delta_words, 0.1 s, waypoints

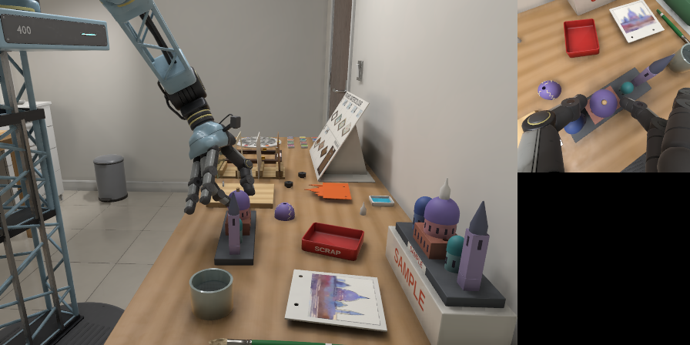R -53 304 824, 45 83 -34, -60 -1 -80, 57, tips 0 -41 176, 30 122 159, 0 39 178, -30 121 160. Base. Camera 410, 0 30 96, 100 1 0

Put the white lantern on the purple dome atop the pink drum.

R right 10 up 40 tipleft 1 close 20t500512500i500502498m500488500r500503497 B501500500
